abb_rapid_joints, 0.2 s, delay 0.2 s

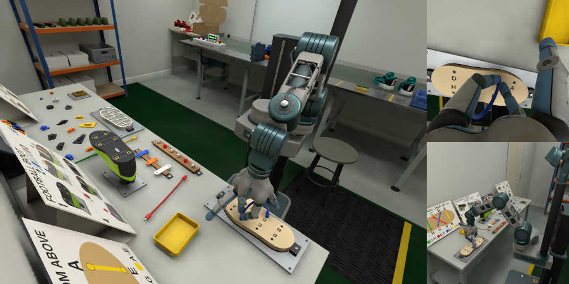R joints -75 73 34 96 5 46 128, 552 155 66, 7 -6 -100, -63 -78 0, 4, tips 0 -9 159, 108 0 150, 0 14 159, -110 0 149. Torso joints 577. Base. Camera 982 288 609, -70 -43 -57, -56 82 7
MoveAbsJ [-75.1,73.0,33.9,96.0,4.8,45.6,127.6], vmax, fine, tool0;
g_MoveTo 3.8;
Set_thumb [0.0,-9.1,159.3];
Set_index [108.3,0.0,150.2];
Set_middle [0.0,13.7,159.1];
Set_ring [-109.9,0.0,149.2];
Set_torso [577.2];
Set_base [0.0,0.0,0.0];

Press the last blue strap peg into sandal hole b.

MoveAbsJ [-75.1,73.1,33.8,96.1,4.8,45.5,127.5], vmax, fine, tool0;
g_MoveTo 24.2;
Set_thumb [0.0,-22.8,157.6];
Set_index [123.9,0.0,138.1];
Set_middle [0.0,22.0,157.6];
Set_ring [-119.9,0.0,141.2];
